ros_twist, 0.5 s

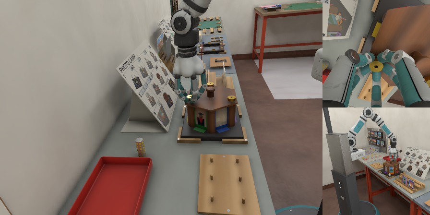R 446 -298 141, 0 0 -100, -64 77 0, 20, tips 0 -19 147, 17 -6 146, 10 15 146, -11 15 146, -17 -5 146. Base. Camera 617 399 502, -8 -87 -48, -98 16 -12

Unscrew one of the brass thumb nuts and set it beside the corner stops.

twist: {linear: {x: 0.005, y: 0.002, z: 0.018}, angular: {x: 0.00, y: -0.01, z: -0.02}}
gripper: {position: 0.005}
thumb: {thumb_x: 0.000, thumb_y: 0.000, thumb_z: 0.000}
index: {index_x: 0.002, index_y: 0.002, index_z: 0.001}
middle: {middle_x: 0.002, middle_y: -0.002, middle_z: 0.002}
ring: {ring_x: -0.002, ring_y: -0.001, ring_z: 0.000}
little: {little_x: 0.000, little_y: 0.000, little_z: 0.000}
cmd_vel: {linear: {x: 0.000, y: 0.000}, angular: {z: 0.000}}
